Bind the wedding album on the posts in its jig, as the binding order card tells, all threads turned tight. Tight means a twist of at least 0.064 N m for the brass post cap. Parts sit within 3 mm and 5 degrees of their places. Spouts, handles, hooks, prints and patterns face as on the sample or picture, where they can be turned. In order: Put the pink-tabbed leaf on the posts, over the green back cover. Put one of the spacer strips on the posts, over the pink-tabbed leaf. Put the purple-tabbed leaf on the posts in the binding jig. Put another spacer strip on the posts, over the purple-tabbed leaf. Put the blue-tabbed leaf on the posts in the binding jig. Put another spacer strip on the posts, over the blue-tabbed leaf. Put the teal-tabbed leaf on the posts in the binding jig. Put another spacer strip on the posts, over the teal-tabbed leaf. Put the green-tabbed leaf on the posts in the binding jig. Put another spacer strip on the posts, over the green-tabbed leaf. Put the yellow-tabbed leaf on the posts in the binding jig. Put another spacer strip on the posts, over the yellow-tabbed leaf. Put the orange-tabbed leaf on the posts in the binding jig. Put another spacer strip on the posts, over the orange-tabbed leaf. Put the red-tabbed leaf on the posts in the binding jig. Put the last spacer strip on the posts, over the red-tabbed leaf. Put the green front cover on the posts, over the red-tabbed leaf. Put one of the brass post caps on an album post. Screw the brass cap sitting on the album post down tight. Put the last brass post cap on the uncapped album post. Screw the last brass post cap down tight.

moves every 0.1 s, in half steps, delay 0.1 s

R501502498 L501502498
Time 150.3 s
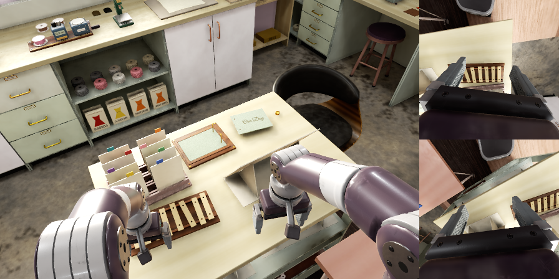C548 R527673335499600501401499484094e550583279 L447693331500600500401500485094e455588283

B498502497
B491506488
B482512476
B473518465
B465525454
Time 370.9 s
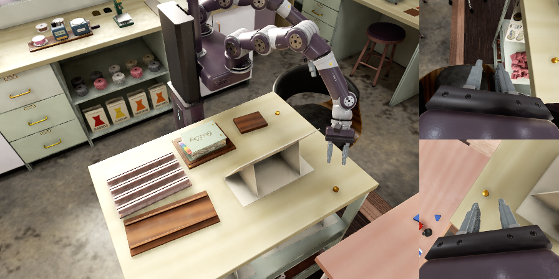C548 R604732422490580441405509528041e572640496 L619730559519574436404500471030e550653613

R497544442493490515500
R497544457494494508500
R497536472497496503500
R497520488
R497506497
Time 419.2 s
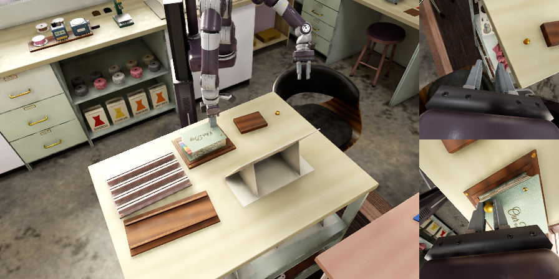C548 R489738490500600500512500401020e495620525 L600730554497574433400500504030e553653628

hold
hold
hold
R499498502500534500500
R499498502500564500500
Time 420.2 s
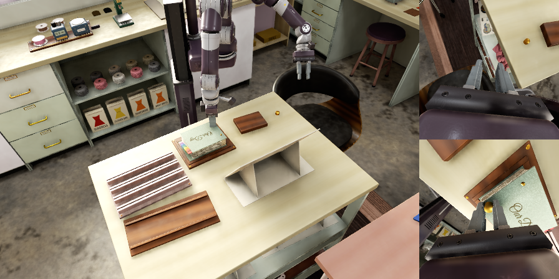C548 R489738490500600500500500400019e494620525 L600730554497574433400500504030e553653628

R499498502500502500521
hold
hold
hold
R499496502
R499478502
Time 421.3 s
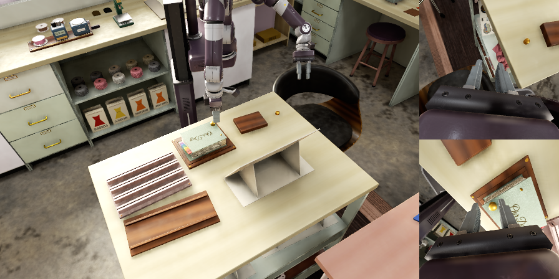C548 R495730493501600500510500400040e498615530 L600730554497574433400500504030e553653628

R569502533501462498500
R568504535499462497500
R568504535499462497500
R568506535501464498500
R570506534501462498500
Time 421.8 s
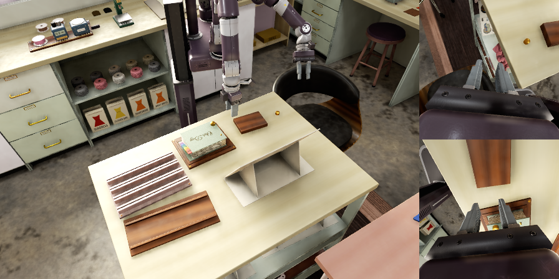C548 R513731501501600500542500409040e507612534 L600730554497574433400500504030e553653628

R571508532501462498500
R569508531501462498500
R568508530501462498500
R568508528499462497500
R571510527499462497500
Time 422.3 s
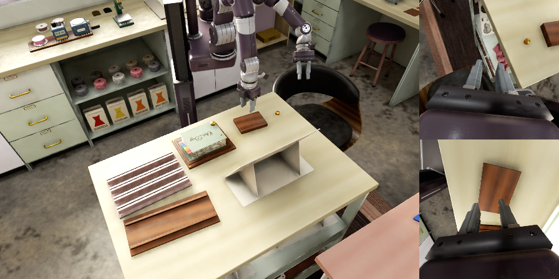C548 R533733509501600500572500431040e521613537 L600730554497574433400500504030e553653628

R569510526501464498500
R568510524501462498500
R569510522499462497500
R567512521498462499500
R565514520500464500500
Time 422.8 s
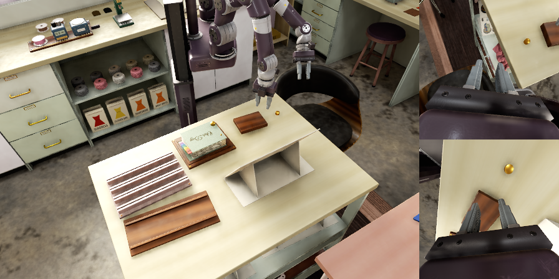C548 R550736515500600500590500456040e530615539 L600730554497574433400500504030e553653628

R564516520501466498500
R560516518501468498500
R553518515499472497500
R536522512498480499500
R523524508500486500500
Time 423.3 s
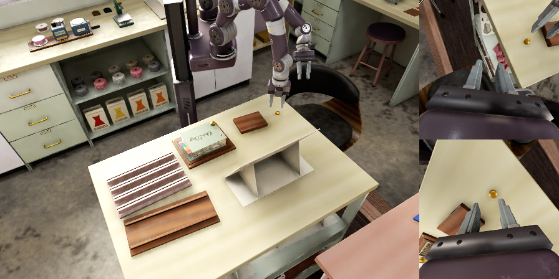C548 R565741519500600500598500482040e541620541 L600730554497574433400500504030e553653628

R511516505
hold
hold
hold
hold
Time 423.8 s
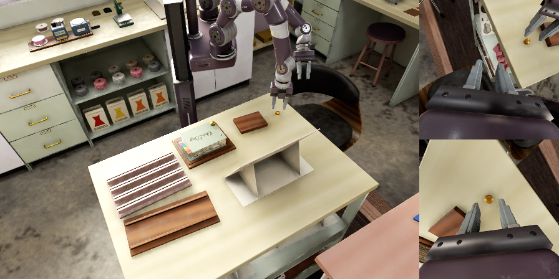C548 R568744520500600500599500487040e545624540 L600730554497574433400500504030e553653628

hold
R497502501
R497508501
R497510501
R499510502
R499508502
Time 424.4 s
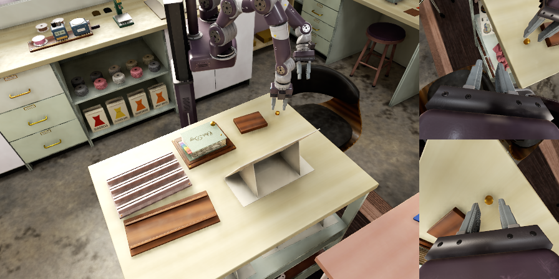C548 R568746520500600500599500487040e546625539 L600730554497574433400500504030e553653628

R497510503
R497510503
R497510501
R499508502499500497500
R499510502
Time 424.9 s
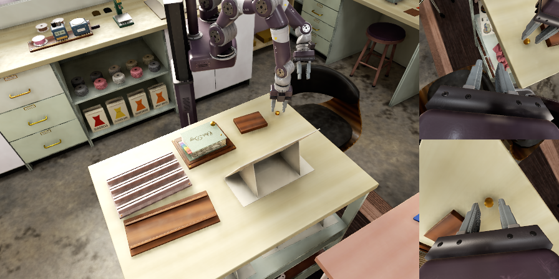C548 R568748520500600500599500487040e547627538 L600730554497574433400500504030e553653628

R497510501
R497508501
R497508501
R499510502
R499510502
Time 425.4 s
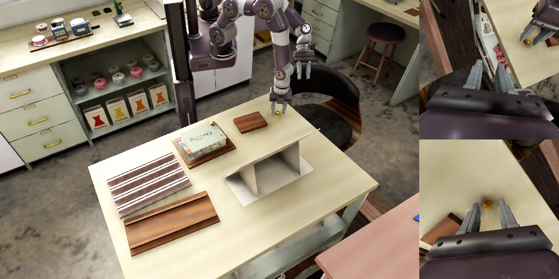C548 R568752520501600500599499487040e548630537 L600730554497574433400500504030e553653628

R497510501
R497508503
R497508503
R497498501
hold
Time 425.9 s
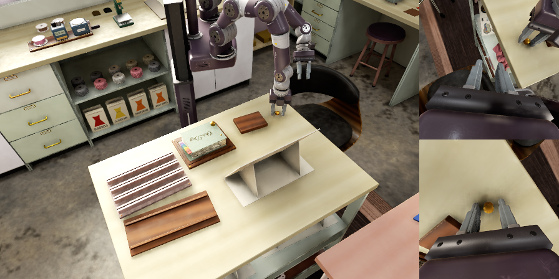C548 R568754520501600500599499487040e549631536 L600730554497574433400500504030e553653628

hold
R499498502
hold
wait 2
R499494502
R499490502
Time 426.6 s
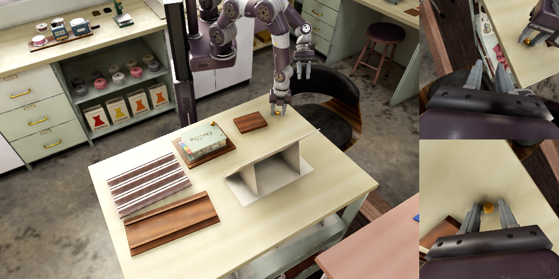C548 R568754520501600500599499487040e549631536 L600730554497574433400500504030e553653628

hold
hold
hold
R497498501500500500460
hold
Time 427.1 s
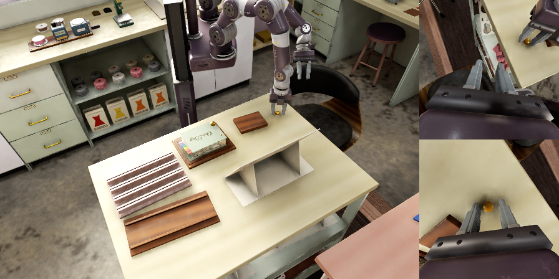C548 R568753520501600500599499487040e548631537 L600730554497574433400500504030e553653628

hold
hold
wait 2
R497478501
R494458499
R473450481500504500500
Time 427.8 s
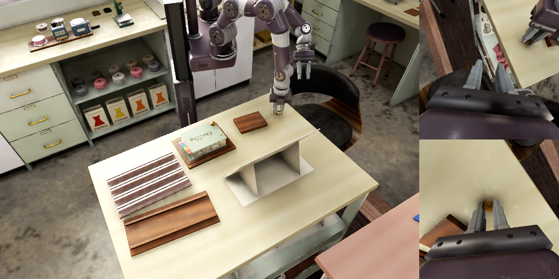C548 R568750519501600500599499487019e546627538 L600730554497574433400500504030e553653628

R447454461500510500500
R428462446502514501500
R418470437499516502500
R413476435499518502500
R413478435499518502500
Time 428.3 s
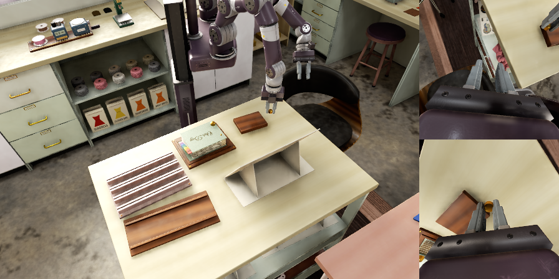C548 R554741509501600500598499478019e535621534 L600730554497574433400500504030e553653627

R412478437499518502500
R411480439498518504500
R409480440498518504500
R407478439499518502500
R407478443499520502500
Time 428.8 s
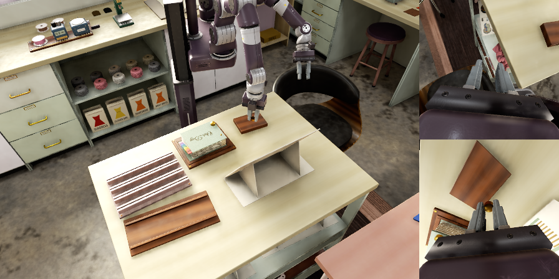C548 R532736492500600500593500462019e520619527 L600730554497574433400500504030e553653628

R406478445499520502500
R405480449499520502500
R406482450499518502500
R413486455499518502500
R424492459499516502500
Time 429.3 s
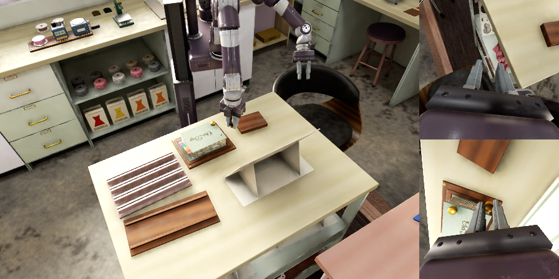C548 R506731477500600500584500446019e504621522 L600730554497574433400500504030e553653628

R445504471500512500500
R468514484500506500500
R485512493
R496504500499502502500
hold
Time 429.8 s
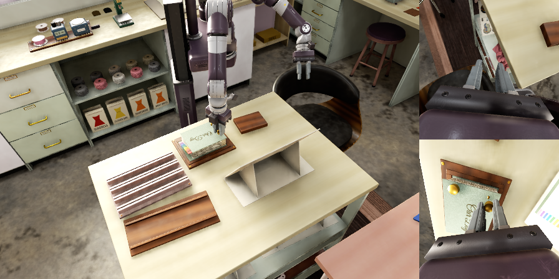C548 R496732471500600500580500440019e499624519 L600730554497574433400500504030e553653628

hold
hold
R501502503
R502506505
R503508508
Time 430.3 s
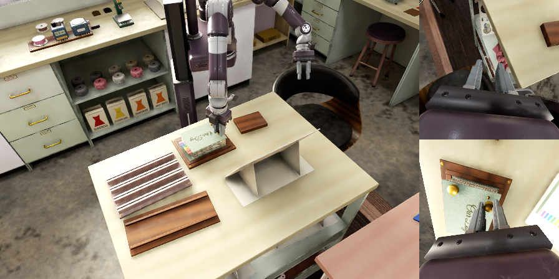C548 R496733472500600500579500439019e499624519 L600730554497574433400500504030e553653628

R505506509
R503506508
R501506507
R500506504
R500506504
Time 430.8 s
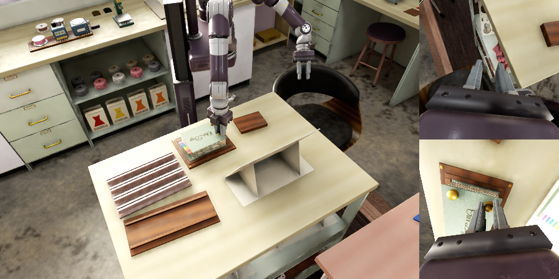C548 R497735473500600500579500439019e500625518 L600730554497574433400500504030e553653628

R499506502
R499504502
R499508502
R499510502
R499498502
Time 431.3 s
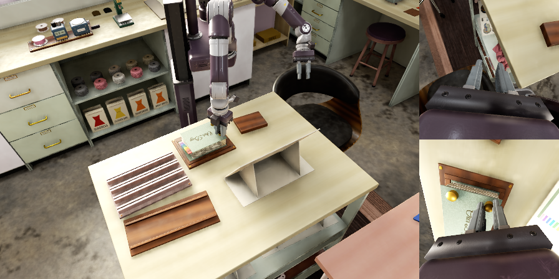C548 R497736473500600500579500439019e500626518 L600730554497574433400500504030e553653628

hold
hold
hold
hold
hold
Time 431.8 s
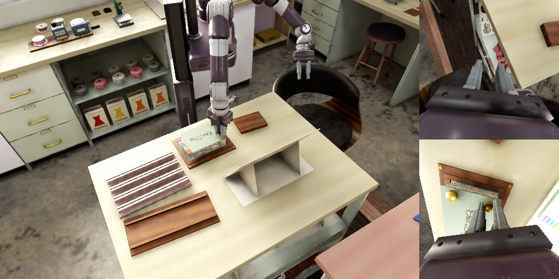C548 R497736473500600500579500439019e500625518 L600730554497574433400500504030e553653628

hold
R499496502
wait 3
R498496504
R498494504498500499500
R498496504
R498500504
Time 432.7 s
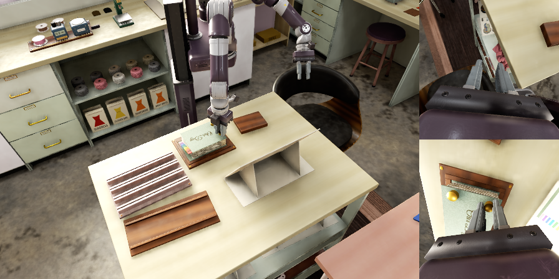C548 R497735473500600500579500439019e500625518 L600730554497574433400500504030e553653628

R499504502
R499504502
R499504502
R499504502
R499504502
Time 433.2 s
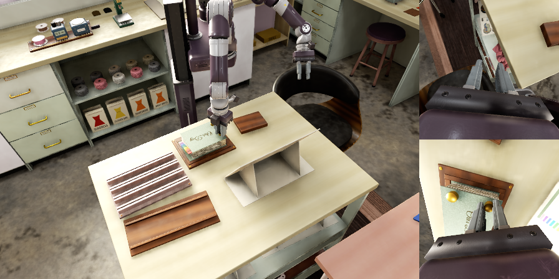C548 R497737473500600500579500439019e500626518 L600730554497574433400500504030e553653628

R499506502
R499508502
R499498502
hold
hold
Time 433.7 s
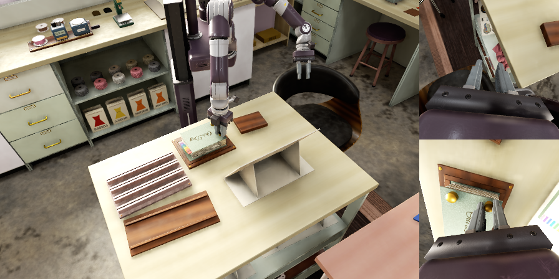C548 R497737473500600500579500439019e500626518 L600730554497574433400500504030e553653628

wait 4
R499496502
hold
hold
hold
R499498502500508500500
R499498502500544500500
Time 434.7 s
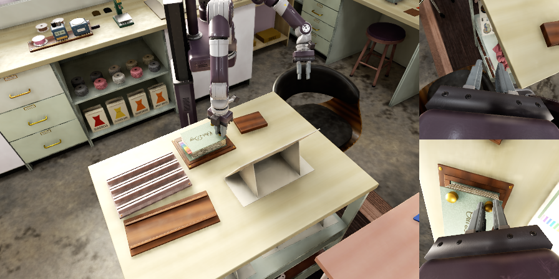C548 R497737473500600500578500438019e500625518 L600730554497574433400500504030e553653628

R499498502498582499500
R499498502498602499500
R499498502500608500500
R499498502500606500500
R499498502498608499500
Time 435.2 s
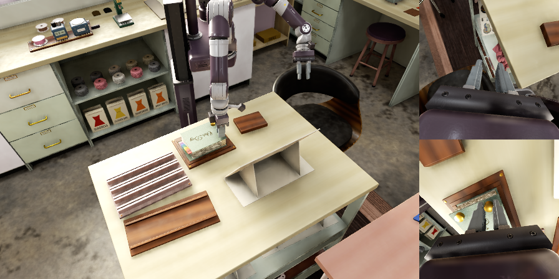C548 R497737474500600500514500401019e500626518 L600730554497574433400500504030e553653628

R499498502498608499500
R500498500500608500500
R500498500500608500500
R498498499499608502500
R498498499499608502500
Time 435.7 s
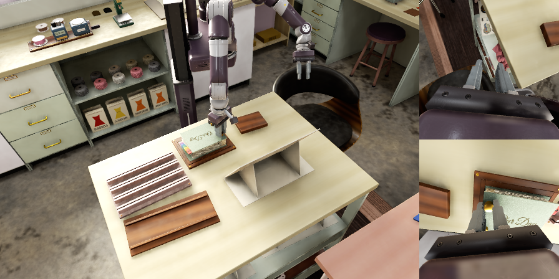C548 R497737474501600500426500433019e500626518 L600730554497574433400500504030e553653628

R498498499499600502500
R498498499498564499500
R498498499498524499500
hold
hold
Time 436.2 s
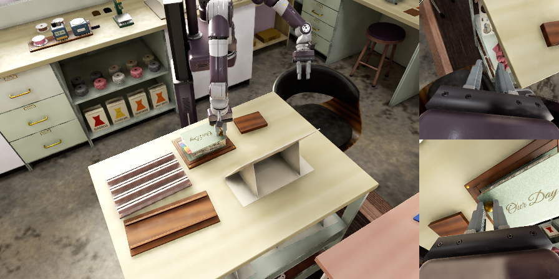C548 R497737474501600500401501485019e500626518 L600730554497574433400500504030e553653628

R498498499499496502515
R498498499499486502500
R499500502500448500500
R498498504501410498500
R498498504500390500500
